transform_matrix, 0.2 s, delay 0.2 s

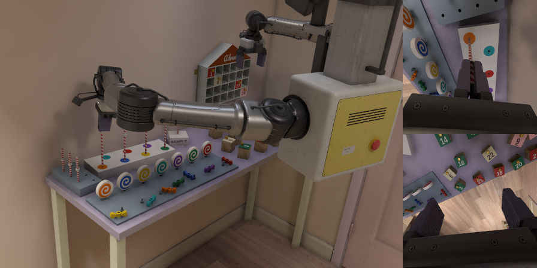R 544 -59 348, 0 0 -100, 0 -100 0, 94. L 481 576 190, 1 12 -99, 99 -12 0, 5. Base. Camera -780 969 764, 78 -48 -41, -50 -86 7
right matrix: 1.000 0.000 0.000 0.544 0.000 -1.000 0.000 -0.059 0.000 0.000 -1.000 0.348; gripper: 0.094
left matrix: 0.114 0.993 0.014 0.481 0.986 -0.115 0.119 0.576 0.120 0.000 -0.993 0.190; gripper: 0.005
base: 0.000 0.000 0.000

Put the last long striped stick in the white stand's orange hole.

left matrix: 0.116 0.993 0.013 0.481 0.986 -0.116 0.121 0.576 0.122 -0.001 -0.993 0.177; gripper: 0.006
